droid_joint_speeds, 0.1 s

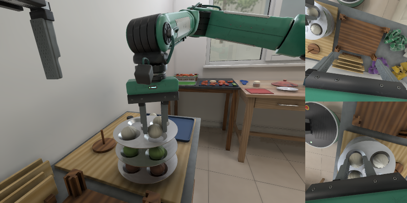R joints 108 18 -106 100 -75 77 -31, 538 -1 994, -1 0 -100, 94 33 -1, 36. L joints 113 36 -97 85 -72 99 -131, 639 206 1152, 0 0 -100, 0 100 0, 110. Torso joints 611. Base. Camera 449 302 1164, 27 -91 -31, -96 -27 -5

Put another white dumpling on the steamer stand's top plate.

[0.00, 0.03, 0.00, 0.02, 0.00, 0.00, -0.01, 0.68, 0.00, 0.00, 0.00, 0.00, 0.00, 0.00, 0.00, 0.00, 0.000, 0.000, 0.000, 0.00]
